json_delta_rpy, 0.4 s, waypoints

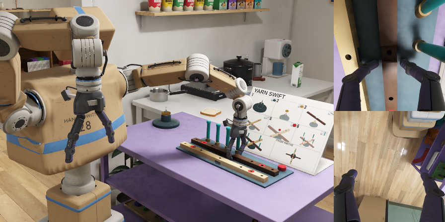R 373 -288 326, 0 0 -100, 0 100 0, 126, tips 0 -74 146, 0 74 147. L 425 513 26, -7 3 -100, 25 97 1, 43, tips 0 30 146, 0 -29 147. Base. Camera 1021 -933 705, -52 80 -30, 83 55 1

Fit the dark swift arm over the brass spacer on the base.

{"right": {"position": {"x": 0.3, "y": -0.1, "z": -0.1}, "rotation": {"roll": -0.1, "pitch": 0.0, "yaw": 0.0}}, "left": {"position": {"x": 0.0, "y": -0.4, "z": -0.5}, "rotation": {"roll": 0.0, "pitch": -0.1, "yaw": 0.0}, "grip": 0.29, "thumb": {"thumb_x": 0.0, "thumb_y": -2.0, "thumb_z": 0.0}, "index": {"index_x": 0.0, "index_y": 3.0, "index_z": 0.0}}}
